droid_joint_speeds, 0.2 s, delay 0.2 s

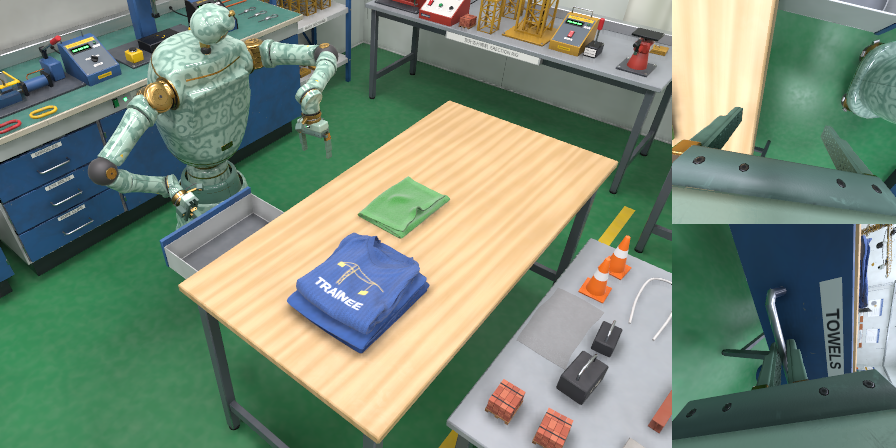R joints 45 69 -112 127 -28 -94 61, 360 -306 692, 91 -2 -41, 41 0 91, 10. L joints 112 23 -98 92 120 -99 7, 569 83 901, 14 -1 -99, -99 2 -14, 110. Torso joints 212. Base. Camera 1745 -1211 2033, -49 58 -65, 77 64 -1

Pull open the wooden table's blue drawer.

[-0.07, 0.01, -0.01, 0.02, -0.05, -0.07, 0.04, 1.00, 0.00, 0.00, 0.00, 0.00, 0.00, 0.00, 0.00, 0.00, 0.000, 0.000, 0.000, 0.00]
